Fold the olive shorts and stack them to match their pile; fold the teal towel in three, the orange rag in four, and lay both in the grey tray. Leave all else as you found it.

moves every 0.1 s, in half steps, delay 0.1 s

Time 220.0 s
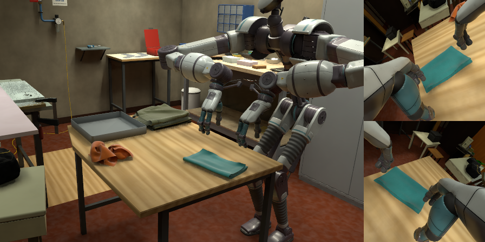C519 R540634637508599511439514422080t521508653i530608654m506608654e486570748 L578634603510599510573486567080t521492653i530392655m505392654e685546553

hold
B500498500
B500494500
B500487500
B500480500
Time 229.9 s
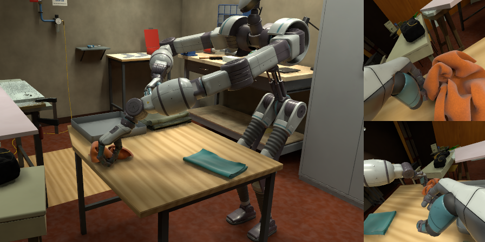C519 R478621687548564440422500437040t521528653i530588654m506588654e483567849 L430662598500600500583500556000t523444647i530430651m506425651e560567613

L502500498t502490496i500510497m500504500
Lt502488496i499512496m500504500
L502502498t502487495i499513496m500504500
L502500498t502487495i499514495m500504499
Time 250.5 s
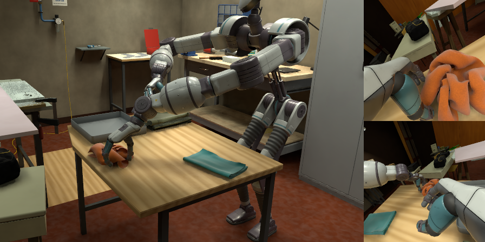C519 R478621687548564440422500437040t521528653i530588654m506588654e483567849 L438660598498600498580503559074t521489653i530394654m506395655e569564605

L500508500
hold
hold
Lt501498501i500502501m500501500
hold
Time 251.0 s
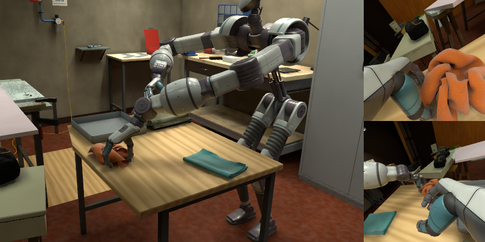C519 R478621687548564440422500437040t521528653i530588654m506588654e483567849 L438661598498600499580503559074t521489653i530395654m506395655e568565606

Lt501492500i500505500m500502500
L500504500t501485499i500509499m500504499
Lt502477498i500513499m500507499
Lt500503500i500497500m500501500
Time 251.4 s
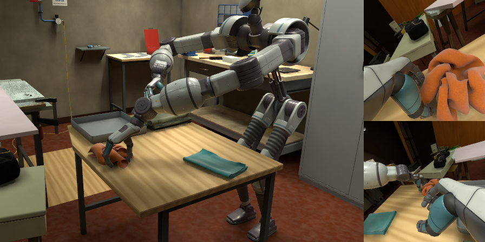C519 R478621687548564440422500437040t521528653i530588654m506588654e483567849 L438661598498600499581502559059t522480653i529402654m506398654e568565606

Lt499512501m500498501
Lt499517501
Lt499513500
hold
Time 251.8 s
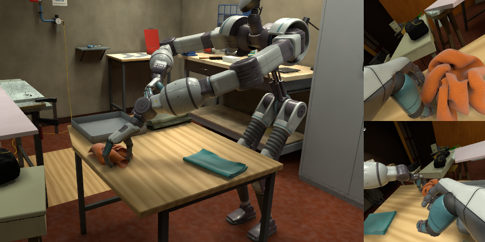C519 R478621687548564440422500437040t521528653i530588654m506588654e483567849 L438661598498600499580503559068t521486653i530398654m506398655e568565606

Lt500503500i500501500m500501500
Lt500498500
Lt501488500i500506500m500503499
Lt502476498i500513499m500507499
Lt503466495i500519498m500510498
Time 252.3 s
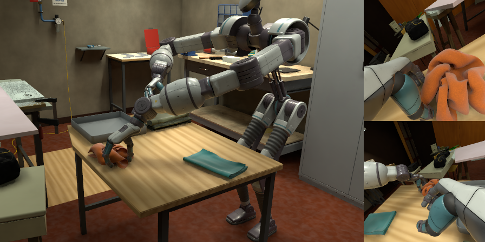C519 R478621687548564440422500437040t521528653i530588654m506588654e483567849 L438661599498600499580502559069t521489653i529400654m506399654e568565606

Lt500502500i500497500m500500501
Lt499517502i500489501m500495501
Lt498522502
Lt499515501
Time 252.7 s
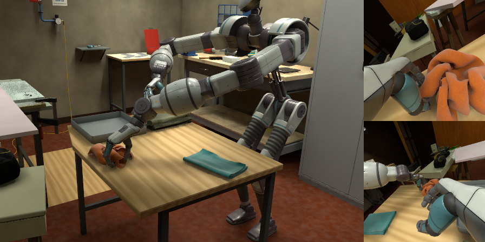C519 R478621687548564440422500437040t521528653i530588654m506588654e483567849 L438661598498600499580503559050t522474653i530404654m506403654e568565606

Lt499509500
Lt500502500i500501500m500501500
Lt500497500m500501500
Lt501488500i500505500m500503500
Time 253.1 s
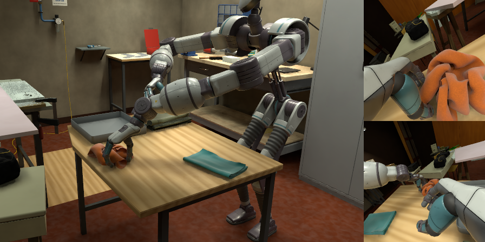C519 R478621687548564440422500437040t521528653i530588654m506588654e483567849 L438661598498600499580503559065t521486653i530401655m506401654e568565606

L500504500t501479498i500511499m500505499
Lt502471495i500516498m500508498
Lt500505500i500497500m500499500
Lt499516502m500497501
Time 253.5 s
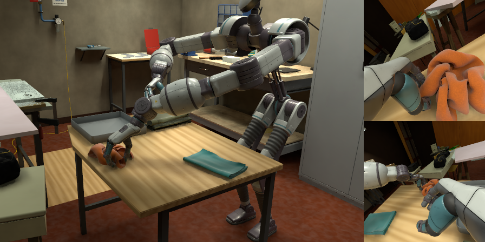C519 R478621687548564440422500437040t521528653i530588654m506588654e483567849 L438661598498600499580503559032t523463650i529414653m506407653e568566606

hold
Lt499512501
Lt499508500
Lt500503500m500501500
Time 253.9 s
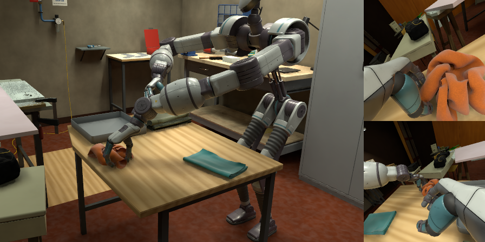C519 R478621687548564440422500437040t521528653i530588654m506588654e483567849 L438661598498600499580503559057t521481653i530403654m506403654e568565606

Lt500499500m501500500
Lt501490500i500504500m500502500
Lt501481498i500511499m500505499
L500504500t502472495i500516498m500508498
L500504500i500513498m500508499
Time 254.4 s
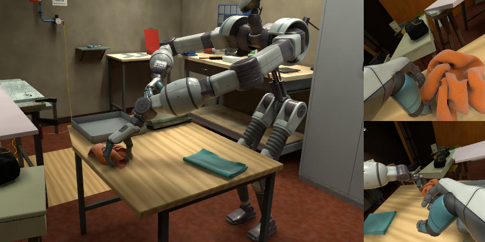C519 R478621687548564440422500437040t521528653i530588654m506588654e483567849 L438661599498600499580503559046t522474653i530408654m506406654e568565606

Lt500494500i500505500
Lt499507503i500498501
Lt499511503i500496501m500501501
Lt499509502i500496501m500500501
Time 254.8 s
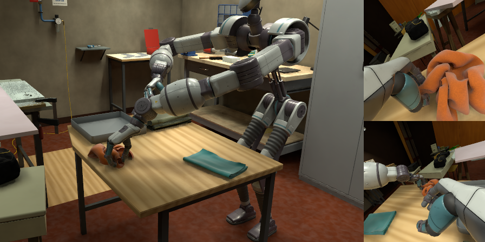C519 R478621687548564440422500437040t521528653i530588654m506588654e483567849 L438661598498600498580503559022t522458651i529418653m506414653e569566605

Lt499510502i500495501m500498501
Lt499511502i500494501m500496501
Lt500510501i500495500m500496500
Lt500509500m500497500
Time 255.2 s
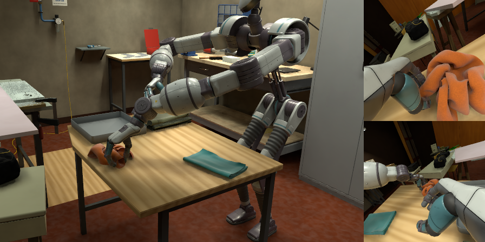C519 R478621687548564440422500437040t521528653i530588654m506588654e483567849 L438661598497600498580503559035t521468653i530412654m506412654e569565605

Lt500508500
Lt500507500
Lt500503500m500501500
Lt500498500i500503500m500503500
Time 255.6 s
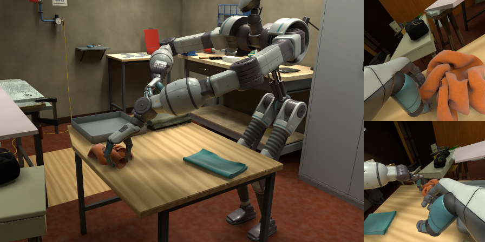C519 R478621687548564440422500437040t521528653i530588654m506588654e483567849 L438661598498600499580503559045t521475653i530409654m506409654e569565605

L500504502t500492500i500504500
Lt501481497i500510498m500505498
Lt503471493i500516496m500508497
Lt503475493i500516496m500509498
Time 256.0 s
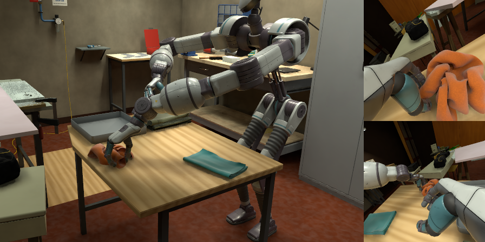C519 R478621687548564440422500437040t521528653i530588654m506588654e483567849 L438661599498600499580503559034t521468652i530414654m506413654e569566605

Lt501486496i500510498m500507499
Lt500499501i500503501
Lt499501502m500502501
Lt499502501i500502500m500502501
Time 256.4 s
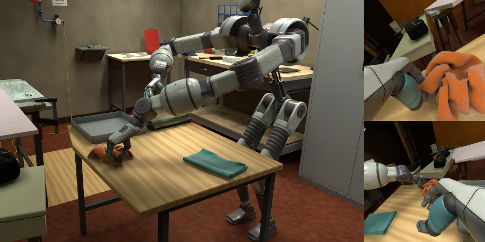C519 R478621687548564440422500437040t521528653i530588654m506588654e483567849 L438661599498600498580503559004t523448648i530426652m506422652e568566606

Lt499500501i500502500m500503501
L500502502t500502501i500501500
Lt500495499i500505499m500504500
hold
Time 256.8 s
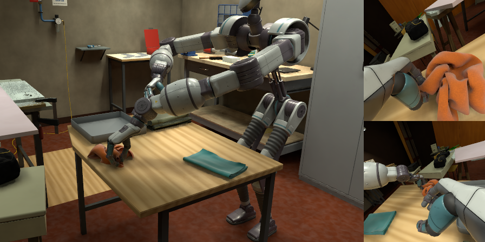C519 R478621687548564440422500437040t521528653i530588654m506588654e483567849 L438661599497600498580503559004t522451650i530427653m506425653e569566606

hold
Lt501487496i500510497m500505498
Lt501486495i500511496
Lt502481493i499515495m501507498
L498500502t502480492i499516494
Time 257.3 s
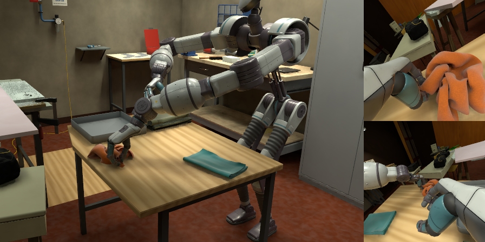C519 R478621687548564440422500437040t521528653i530588654m506588654e483567849 L438661599498600498580503559000t523449650i530428653m506429652e569566606

Lm500506498
Lt502479491i500518494m500506498
L500502500t502478491
Li500518493m500506497
Lt502477490i499519492m500507497
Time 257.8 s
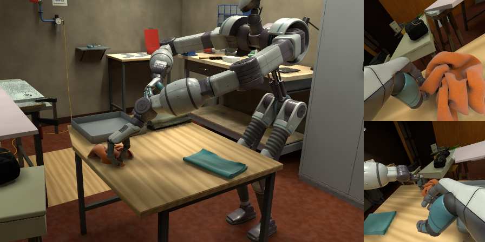C519 R478621687548564440422500437040t521528653i530588654m506588654e483567849 L438661599497600498580503559000t523449651i530428654m506431652e568566606

hold
hold
Lt503477490
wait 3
L502494500
L502482502
L502472502t503476490e503478492
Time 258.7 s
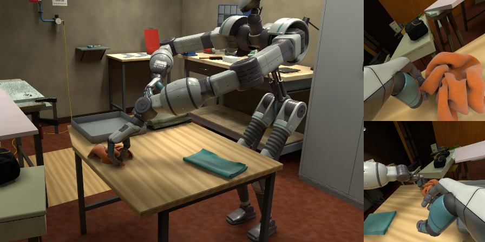C519 R478621687548564440422500437040t521528653i530588654m506588654e483567849 L438660599498600498580503559000t522449651i529428654m505432652e569565605

L500466502
L500464504m501507497
L502466504
L502468502i500520492
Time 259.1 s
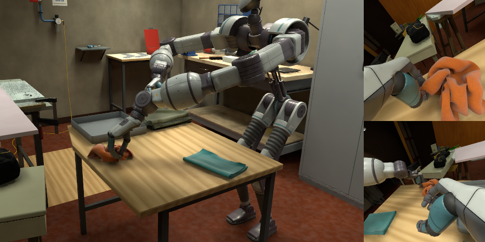C519 R478621687548564440422500437040t521528653i530588654m506588654e483567849 L438653600497600498580503559000t522449651i529428654m506432653e570561604

L502476502
L500486500
L500496500
hold
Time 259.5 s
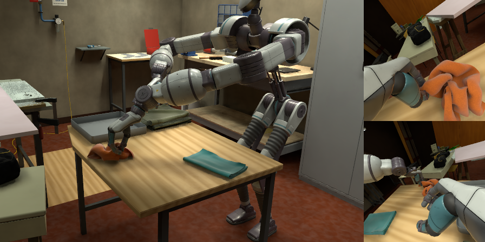C519 R478621687548564440422500437040t521528653i530588654m506588654e483567849 L439649600497600498580503559000t522449651i528428654m506432653e571559602

hold
L502486504
L503472506498502502500e509480491
L503462508e507474491
L505462510498502502500e509476491
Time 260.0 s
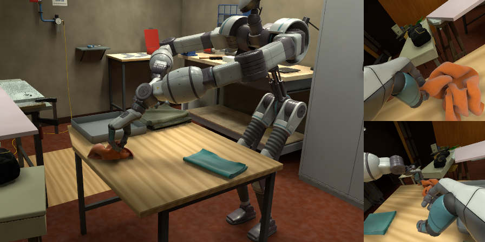C519 R478621687548564440422500437040t521528653i530588654m506588654e483567849 L439645601496600497581504559000t522449651i528428654m506432653e572557601

L505460512498502504500
L507458509496502504500
L509454511
L509450513498502504500
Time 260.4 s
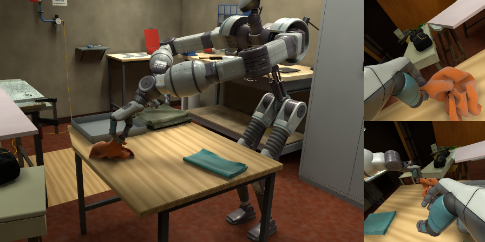C519 R478621687548564440422500437040t521528653i530588654m506588654e483567849 L440636603494600496581508557000t522449651i528428654m506432653e575552599

L511448513496502504500e519470486
L511446513496502504500e519468486
L512444515496502504500e517470488
L515446512496502504500e525472485
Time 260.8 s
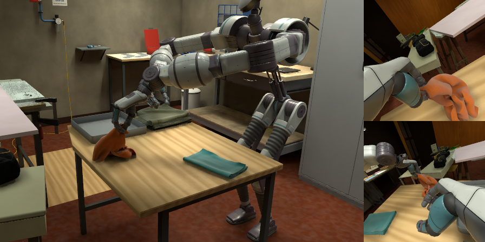C519 R478621687548564440422500437040t521528653i530588654m506588654e483567849 L443625606490599493582512556000t522449651i528428654m506432653e578547596

L517442512497502506500e527472485
L522444514497502506500e529474485
L523438512495502509500e531470485
L526440515495504509500
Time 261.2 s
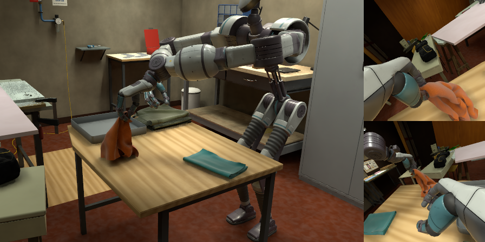C519 R478621687548564440422500437040t521528653i530588654m506588654e483567849 L446613608485598490582518555000t522449651i528428654m506432653e584541593

L528440515495504507500
L528440515495502507500
L530440515495502509500e535472486
L530440517495504509500
